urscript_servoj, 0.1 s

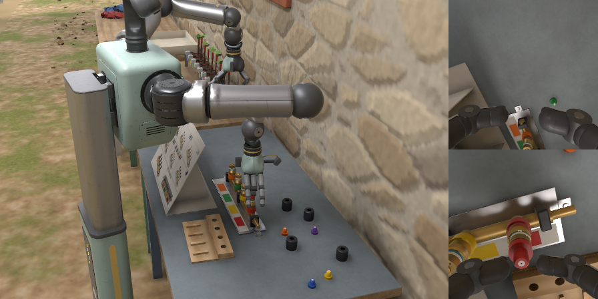R joints 93 32 -115 125 -72 -10 -66, 374 -148 124, -2 -5 -100, -38 -92 6, 21, tips 0 -20 129, 23 95 135, 0 18 131, -23 98 133. L joints 123 47 -126 94 -77 21 -82, 557 340 309, 1 -1 -100, 81 -58 1, 24, tips 0 22 129, 23 -102 129, 0 -20 130, -23 -102 129. Torso joints 861. Base. Camera -346 -1374 1006, 40 80 -45, 89 -45 0
servoj([1.6303, 0.5521, -2.0154, 2.1849, -1.2504, -0.1746, -1.1548]) # right
rq_move(212) # right
set_thumb([0.000, -0.020, 0.129]) # right
set_index([0.023, 0.095, 0.135]) # right
set_middle([0.000, 0.018, 0.131]) # right
set_ring([-0.023, 0.098, 0.133]) # right
servoj([2.1504, 0.8121, -2.1981, 1.6469, -1.3446, 0.3681, -1.4364]) # left
rq_move(206) # left
set_thumb([0.000, 0.022, 0.129]) # left
set_index([0.023, -0.102, 0.129]) # left
set_middle([0.000, -0.020, 0.130]) # left
set_ring([-0.023, -0.102, 0.129]) # left
set_torso([0.861])
set_base([0.000, 0.000, 0.0000])

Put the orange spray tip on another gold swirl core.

servoj([1.6584, 0.5869, -2.0025, 2.2020, -1.2695, -0.1513, -1.1208]) # right
rq_move(208) # right
set_thumb([0.000, -0.021, 0.129]) # right
set_index([0.023, 0.102, 0.130]) # right
set_middle([0.000, 0.020, 0.131]) # right
set_ring([-0.023, 0.102, 0.129]) # right
set_thumb([0.000, 0.022, 0.128]) # left
